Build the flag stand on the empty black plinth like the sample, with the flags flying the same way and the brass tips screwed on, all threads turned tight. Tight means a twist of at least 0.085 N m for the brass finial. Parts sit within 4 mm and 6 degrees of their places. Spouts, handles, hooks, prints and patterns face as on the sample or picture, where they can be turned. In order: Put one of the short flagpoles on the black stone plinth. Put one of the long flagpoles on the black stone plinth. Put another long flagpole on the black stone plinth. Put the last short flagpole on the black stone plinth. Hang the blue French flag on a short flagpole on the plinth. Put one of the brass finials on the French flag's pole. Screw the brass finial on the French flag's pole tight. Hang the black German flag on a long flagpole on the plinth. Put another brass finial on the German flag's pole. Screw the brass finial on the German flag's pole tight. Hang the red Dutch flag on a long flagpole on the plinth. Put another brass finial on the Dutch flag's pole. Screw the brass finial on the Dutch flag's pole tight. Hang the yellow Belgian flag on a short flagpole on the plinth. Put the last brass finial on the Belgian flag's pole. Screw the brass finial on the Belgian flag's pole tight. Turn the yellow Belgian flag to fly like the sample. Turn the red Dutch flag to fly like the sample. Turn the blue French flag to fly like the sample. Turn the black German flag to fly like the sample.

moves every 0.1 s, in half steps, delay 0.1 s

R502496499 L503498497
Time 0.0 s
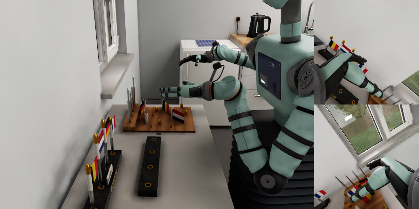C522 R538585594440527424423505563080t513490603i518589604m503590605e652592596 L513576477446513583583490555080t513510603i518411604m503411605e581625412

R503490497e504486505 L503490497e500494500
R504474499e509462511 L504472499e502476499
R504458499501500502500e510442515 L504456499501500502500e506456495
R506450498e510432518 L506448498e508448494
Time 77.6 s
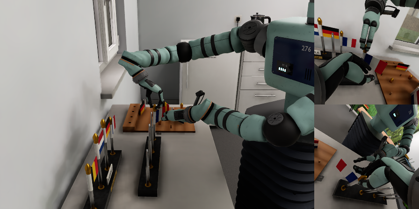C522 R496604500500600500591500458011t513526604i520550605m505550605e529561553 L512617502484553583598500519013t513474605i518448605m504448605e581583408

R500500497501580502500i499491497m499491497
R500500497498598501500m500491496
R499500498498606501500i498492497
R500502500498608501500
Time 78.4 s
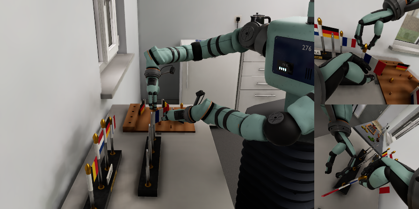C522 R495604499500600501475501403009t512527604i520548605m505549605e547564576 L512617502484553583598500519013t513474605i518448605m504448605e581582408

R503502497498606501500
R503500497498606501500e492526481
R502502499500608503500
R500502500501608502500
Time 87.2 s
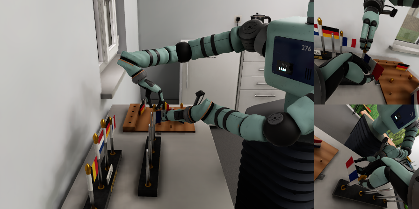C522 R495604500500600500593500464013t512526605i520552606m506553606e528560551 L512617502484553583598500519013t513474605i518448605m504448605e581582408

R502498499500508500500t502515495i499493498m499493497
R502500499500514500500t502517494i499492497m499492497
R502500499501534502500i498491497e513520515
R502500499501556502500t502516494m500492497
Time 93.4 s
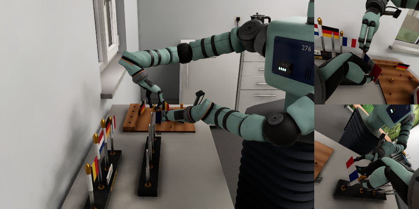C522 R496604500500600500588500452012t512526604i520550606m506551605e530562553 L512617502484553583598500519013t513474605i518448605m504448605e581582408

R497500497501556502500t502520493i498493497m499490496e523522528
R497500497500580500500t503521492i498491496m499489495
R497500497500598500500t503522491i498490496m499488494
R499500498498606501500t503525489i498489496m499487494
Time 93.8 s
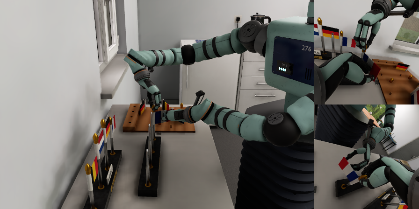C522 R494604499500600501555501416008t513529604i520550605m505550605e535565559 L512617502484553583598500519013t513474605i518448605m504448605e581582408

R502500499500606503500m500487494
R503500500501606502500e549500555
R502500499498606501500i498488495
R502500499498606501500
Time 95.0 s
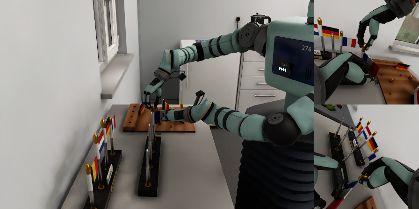C522 R494604499500600500417500444008t513529604i519550605m505549605e549565577 L512617502484553583598500519013t513474605i518448605m504448605e581582408

R504500499500556500500t501518493i500493497m500491495
R504500499500576500500t501515494i500494498m500492496
R502500499500590500500t501513495
R502500499503596500500t501513496i499495499m499492497
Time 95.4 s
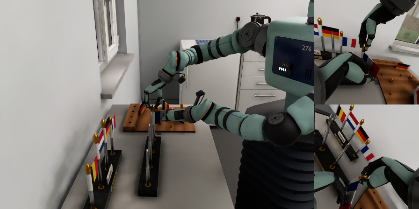C522 R494604499501600499401501485008t512529604i520550605m505550605e546568573 L512617502484553583598500519013t513474605i518448605m504448605e581582408

R502500499503594500500t501510497i499496499m500494498
R502498499501574502500t500504499i500499499m500498499
R502498499503548503500t500500499i500501500m500501500e477506460
R504496499503524500500t500499500i500501500m500501500
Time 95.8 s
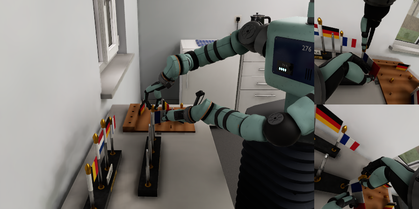C522 R494604499500600499410500545010t512528604i521551605m505551605e538572560 L512617502484553583598500519013t513474605i518448605m504448605e581582408

R507494502502502499500t500499500i500502500m500502500
R511492504500480500500t501498500i500503500m500502500
R513494503500462500500t501494500i500507500m500506500
R510496502500432500500m500506499
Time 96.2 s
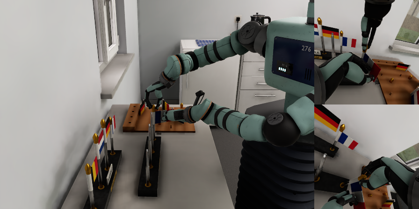C522 R495604500500600500409500540015t512526604i521553605m505553605e538573560 L512617502484553583598500519013t513474605i518448605m504448605e581582408

R504496502500402500500i499503500
R501494502500390500500t500498500m500502500
R502496499500386500500i500500501
R502496499498386501500
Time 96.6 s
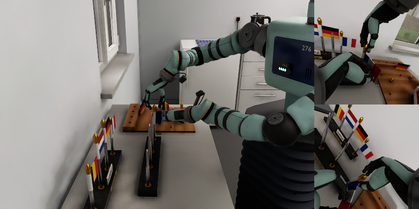C522 R496604500501600501405502469025t513521604i520558605m505559605e547570573 L512617502484553583598500519013t513474605i518448605m504448605e581582408

R500496500497388500500e514478522
R500496500499390498500
R499494498497392500500e479506478
R500494497497410500500
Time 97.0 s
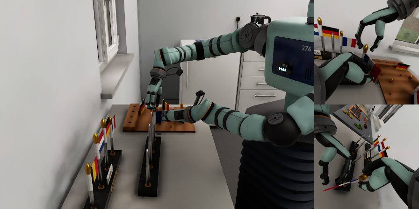C522 R496604500500600502451502413025t513521604i520558606m505559605e550564578 L512617502484553583598500519013t513474605i518448605m504448605e581582408

R503496497497434500500
R504496499500464500500
hold
hold
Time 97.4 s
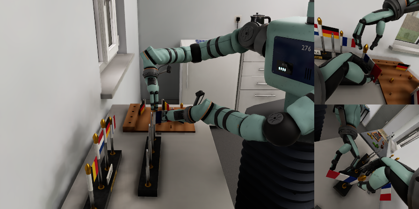C522 R496604500500600500501500400025t513521604i520558606m505559605e545566573 L512617502484553583598500519013t513474605i518448605m504448605e581582408

hold
Rt500504500i500493499m500495500
hold
R502498499500502500500t500504500i499494500m500495500
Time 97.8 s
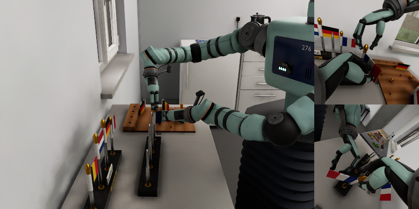C522 R496604500500600500501500400021t513522604i521555605m505556605e545566573 L512617502484553583598500519013t513474605i518448605m504448605e581582408

Rt500503500i499496500m500495500
R503496500500502500500t500503500i500496500m500495500
Rt500503500m500495500
R503496500500502500500t500499500i500500499m500495500
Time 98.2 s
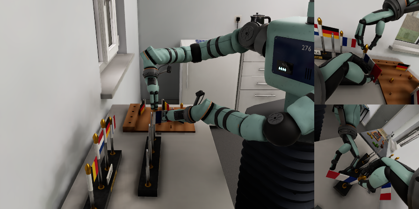C522 R495604500500600500499500400012t513525604i520550606m505551605e545566573 L512617502484553583598500519013t513474605i518448605m504448605e581582408

R504498499501504502500t500505499i499497499m500498499
R504500499501508502500t501515495i498492497m500494496
R502500499498514501500t502520493i498490497m499493496
R500500497498532501500
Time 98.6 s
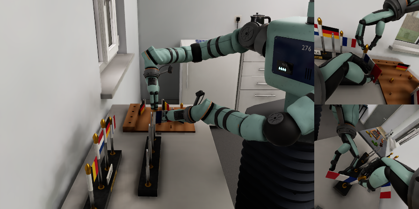C522 R496604500500600500494500400009t513527604i520549605m506549605e546566573 L512617502484553583598500519013t513474605i518448605m504448605e581582408

R499500496500556500500m499492497
R498502494502582499500t503520492i498490496m500491495e518496519
R498502494502602499500t504522491i498488496m500490495
R499502496500610500500t504524490i498487495m500489494e503512497
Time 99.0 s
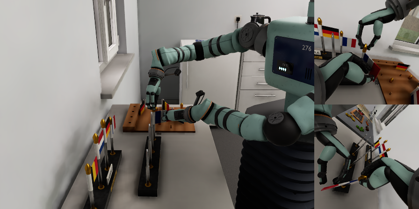C522 R495604499501600501447501415008t512528604i520548605m505549605e549565577 L512617502484553583598500519013t513474605i518448605m504448605e581582408

R500502497500606503500
R502500499500584503500
R502500499500554503500i496489495
R502500499500528503500
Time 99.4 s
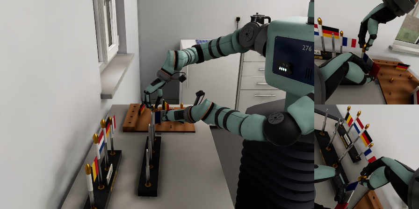C522 R494604499500600500405500468008t511528604i521547605m506549605e548567574 L512617502484553583598500519013t513474605i518448605m504448605e581582408

hold
Rt506524489m498488494
hold
Rt505519493i498491497m499491496
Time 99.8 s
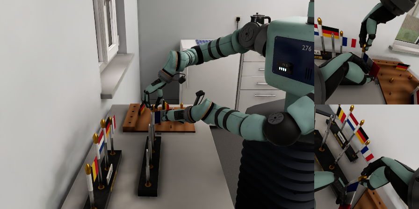C522 R494604499499600500403499475008t511528604i520548605m505549605e547569573 L512617502484553583598500519013t513474605i518448605m504448605e581582408

R504498499502498499500t501506499i499496499m500497499
R506496500502496499500t499499500i500499500m501500500
R504496502500496500500t499499500i500500499m501501500
R504496502500492500500t500499500i500502500m501502500
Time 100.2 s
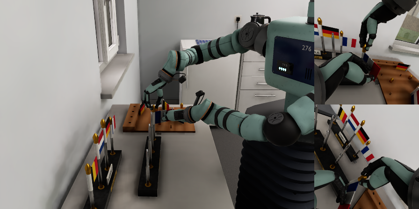C522 R495604499500600500404500474011t511526604i520549606m505550605e547568573 L512617502484553583598500519013t513474605i518448605m504448605e581582408

R507496502500480500500t500498500i500503500m501503500
R509496505500462500500t500495500i500507500m500506500
R508496504502432499500t501494500i500509500m500508500e517478527
R506496500502406499500t501496500i500506500m499505500e511480519
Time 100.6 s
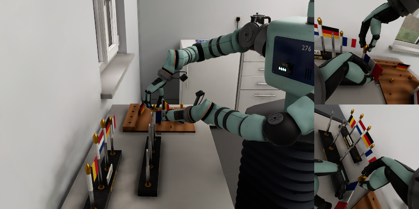C522 R496604500500600500412500452019t511522604i520554605m506555605e549566577 L512617502484553583598500519013t513474605i518448605m504448605e581582408

R501496502500396500500t502499500
R500496500497394500500
R500494497499394498500e470516468
R500494497500396500500
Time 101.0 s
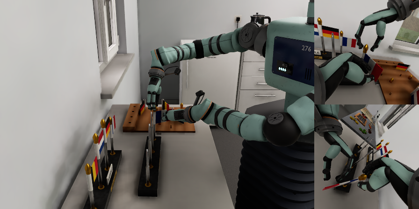C522 R496604501500600501471501404026t513520604i520558605m505559605e549562578 L512617502484553583598500519013t513474605i518448605m504448605e581582408

R503496497498412501500
R503496497498434501500
R504496499500464500500
hold
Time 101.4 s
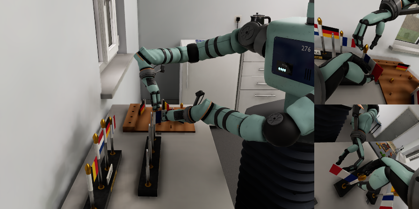C522 R495604500500600500527500404026t513520604i520558605m505559605e542565569 L511617502484553583598500519013t513474605i518448605m504448605e581583408

R503496500
hold
Rt500502500i500497500m500497500
Rt500504500i500495500m500495500
R503496497503502500500t500504500i500495500m500495500
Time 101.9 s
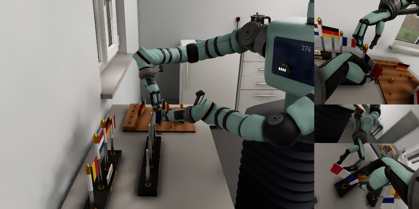C522 R495604500500600500531500405025t513521604i520558605m505558605e541565568 L512617502484553583598500519013t513474605i518448605m504448605e581583408

Rt500504500i500495500m500495500
R504496499500502500500t500503500i500495500m500495500
R503496500500502500500t500503500i500495500m500495500
R502496499500502500500t500503500i500494500m500495500
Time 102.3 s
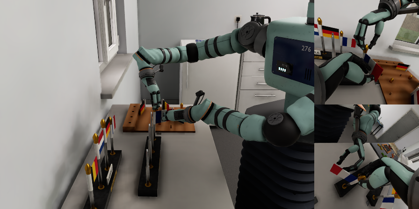C522 R496604500500600501530501405014t513525604i520552605m505551605e541565568 L512617502484553583598500519013t513474605i518448605m504448605e581583408

R503498497500504500500t500501500i500499500m500499500
Rt501510497i499495498m500496497
R503500500500506500500t502520492i498491496m499492495
R502502499500514500500t503526489i497488495m499488494
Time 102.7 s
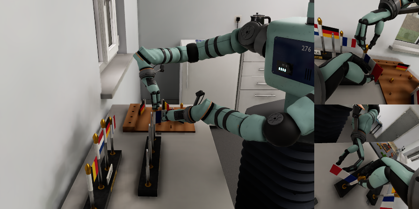C522 R496604500500600501528501404011t513526604i520549606m506549605e541565568 L512617502484553583598500519013t513474605i518448605m504448605e581583408

R500500497501534502500i497488495
R499500496501554502500i497487494m499488494
R497502497500574503500
R497502497498588501500e531494531
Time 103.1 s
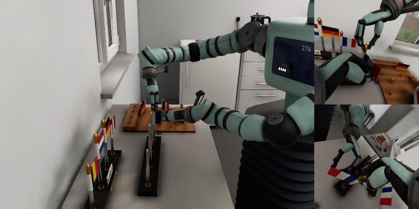C522 R495604499500600501504501400008t513528604i519549605m505548605e544564572 L512617502484553583598500519013t513474605i518448605m504448605e581582408

R500502497500592500500
R502502499500592500500e516496516
R503502497500592503500
R503502497500594503500
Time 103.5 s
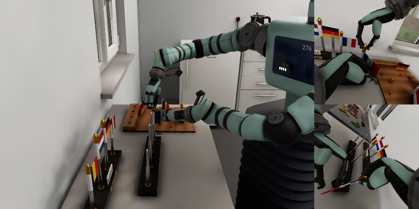C522 R494604499501600501440501420008t512528604i519549605m503548604e549562578 L512617502484553583598500519013t513474605i518448605m504448605e581582408

R502502499498594501500
R502502499500590503500e478538461 Li500499501
R502500499501572502500
R502500499501550502500
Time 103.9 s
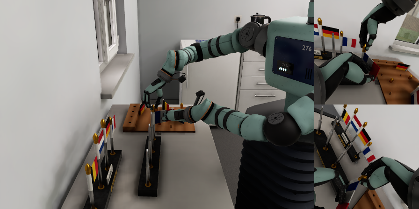C522 R494604499500600500403500477007t511528604i519549605m503548605e546567573 L512617502484553583598500519012t513474605i518448605m504448605e581582408

R503500500501526502500
R503500500
R503500500500502500500
hold
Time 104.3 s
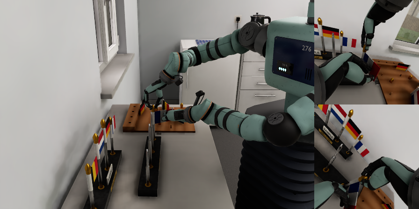C522 R494604499499600501400499499007t508528603i519548605m503549605e543569569 L512617502484553583598500519012t513474605i518449605m504448605e581582408

R503500497500504500500
R503500497500524500500t509524490i499488495m501487494
R504500499500544500500
R502500499502558499500 Li500498500
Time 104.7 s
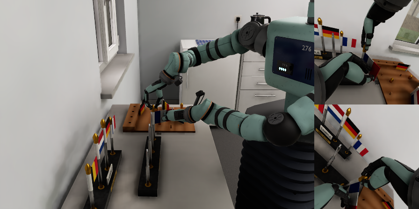C522 R494604499499600500400499507007t508529603i519547604m503549605e543570568 L512617502484553583598500519012t513474605i518448606m504448605e581582408

R502500499502562499500
R503500497501556502500t511523490m500486493
R503500497501544502500e467468473 Li501498500
R503500500500526500500
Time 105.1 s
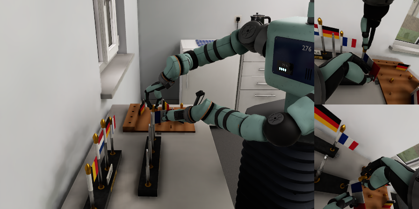C522 R494604499500600500412499548006t507529603i521546604m503549605e537571558 L512617502484553583598500519013t513474605i517448605m504448605e581582408

hold
Rt513522491i496487495
hold
Rt510516494i497490496m503491495
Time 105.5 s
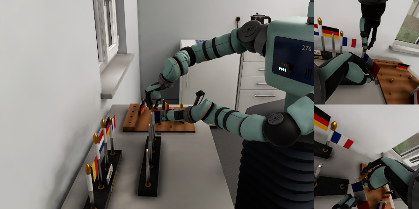C522 R494604499499600500418499557004t508531602i521547605m501547604e534567557 L512617502484553583598500519013t513474605i518447605m504448605e581582408

R504496499502498499500t503505499i498496499m501497499e497492500 Li500500501
R506494500502496499500t499499500i500500499m499500500e495486504
R506494500500496500500t500498500i500501500m499501500e497488505
R504496499500494500500t500498499i500501499m499501499e500492506
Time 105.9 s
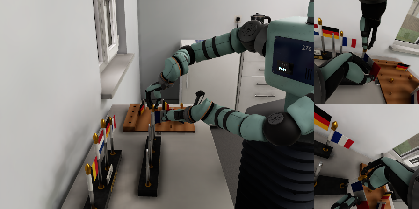C522 R495604499500600501417499556006t507530603i522549605m501548605e533565558 L512617502484553583598500519013t513474604i518447606m504448605e581582408

R506494500500480500500t501498500i500502500m500502500 Li499500500
R510494502500464500500t502494501i500507500m500506500
R508496504500446500500t504493501i500510500m502509500e536520540 Li500501499
R505496503500430500500t504494501i499510500m504507500e544510552
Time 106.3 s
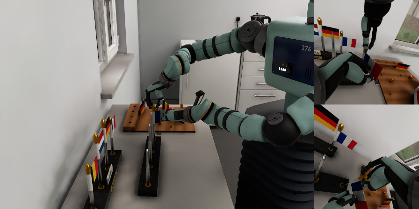C522 R495604500500600501410500543012t508527603i522552605m500552605e536565562 L512617502484553583598500519013t513473604i517447606m504448605e581582408

R503496500500424500500t503496501i498504500m503504500
R502496499500422500500t502498501i498500500m503501500
R502496499500422500500
R503496500500424500500
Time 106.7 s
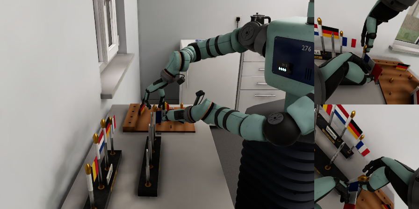C522 R496604500500600501401500488026t512520604i520560605m504559605e544564573 L512617502484553583598500519013t513473604i518448605m504448605e581582408

R503496500500430500500
R503496500500440500500
R502496499499466498500
hold
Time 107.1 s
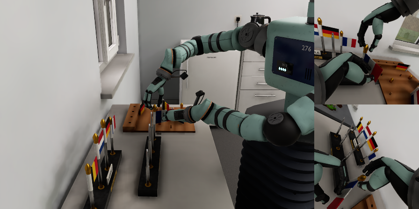C522 R496604500499600501420500440026t512520605i520559605m505559605e549558579 L512617502484553583598500519013t513473604i518448605m504448605e581582408

R502498499500498500500
hold
hold
R506496500t501503500i500499500m500497500
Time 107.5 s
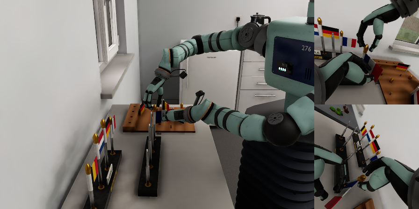C522 R495604500500600501423500436026t512520605i520559605m505559605e549557580 L512617502484553583598500519013t513473604i518448605m504448605e581582408

R506498500498500501500t501506500i500497500m500495500
hold
Rt500505500i500497501m500495500
R503496497500502500500t500504500i500497501m500495500
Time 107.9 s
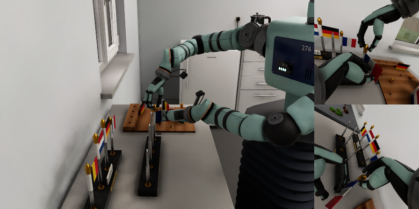C522 R496604500499600500423499436018t513525605i520557605m505555605e550557580 L512617502484553583598500519013t513473604i518448605m504448605e581582408

Rt500504500i500496500m500495500
R503496500500502500500t500501500i500494500m500499500
R503498500500504500500t500499500i500494500
R503500500500506500500t500502499i500498499m500499499
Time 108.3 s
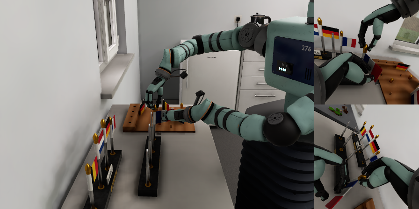C522 R496604500499600500423500437012t513527605i520553606m505551606e550557580 L512617502484553583598500519013t513473604i518448605m504448605e581582408

R503500497500512500500t501513496i499496498m500494498
R502502496500532500500t502521493i499493497m500491496
R498500494500552500500t502521492i499492497m500491496
R496500493500568500500t503521491i498490496m499489495
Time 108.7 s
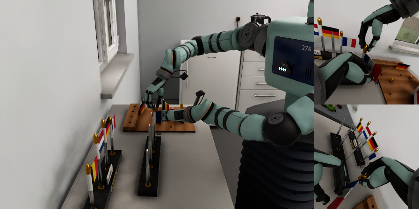C522 R496604500500600500415500448009t512529604i520551605m505550605e549559579 L512617502484553583598500519013t513473604i518448605m504448605e581582408

R498500494500576500500t505523490i497489496m499488494
R499500496500564500500t507525489i497489496m499486493
R500500497501546502500m499485493 Li500500501
R502498499501526502500t511525489
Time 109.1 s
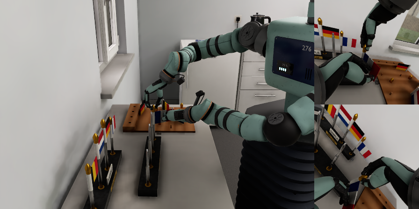C522 R495604499500600499400500495007t508530604i520549605m505551605e543565571 L512617502484553583598500519012t513473604i518448605m504448605e581582408

Li500499501
hold
hold
R504498499502494499500t510519493i499493498m501489495
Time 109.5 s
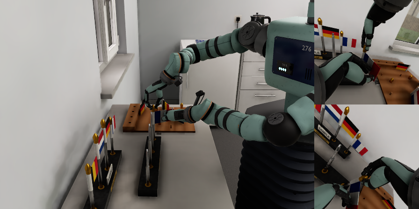C522 R495604499499600500400499506007t507530603i519548604m503550605e542566569 L512617502484553583598500519012t513473604i518449606m504448605e581582408

R504498499502488499500t504507498i500498499m501496498
R504496499500488500500t500499500i500501500m500501500 Li500498500
R506496500500490500500t500499500
R507494502500492500500t500498500i499502500m499501500
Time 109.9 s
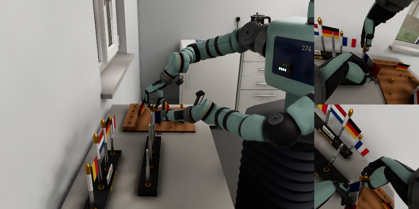C522 R495604499500600500400500499009t507529604i520550605m503552606e543565570 L512617502484553583598500519012t513473604i518448606m504448605e581582408

Rt501498500i500502500m499502500
R506494500500500500500t502494500i500506500m500505500 Li500501500
R504492499t504490500i500511500m501509499 L503496495
R503478497t504492501m502507500 L506496479
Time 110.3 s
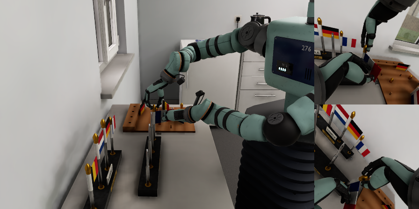C522 R496604500500600500400500496015t507526604i520553605m502555606e543564571 L512617502484553583598500519013t513473604i518447606m504448605e581582408

R501462502500502500500t504495501i500505501 L512494464
R500458518497510500500m502501500 L523482449498494501500
R497464539493516501500t502505500i501498500m501497500 L535470442498486501500
R492482575487516500500t501506500i501494500m501495500e548464557 L544464440500482500500e532520442
